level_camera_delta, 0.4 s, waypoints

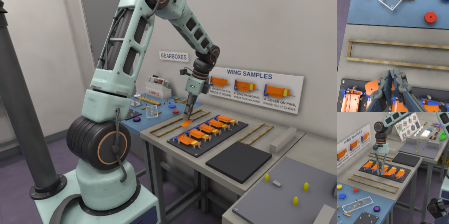R 55 365 845, -29 94 16, 48 0 88, 7. Base. Camera 423, -3 38 92, 100 7 0

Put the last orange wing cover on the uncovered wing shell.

R482500461499449501501 B500500500
